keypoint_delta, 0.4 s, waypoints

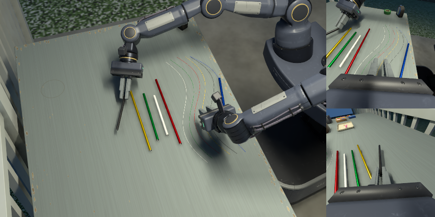R -157 1160 922, -11 51 -86, -99 0 13, 8. L 126 1132 832, -33 59 73, 91 0 42, 16. Camera 1196, -1 80 60, 100 2 0

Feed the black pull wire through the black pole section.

R499496500498500501506500499 L501500500
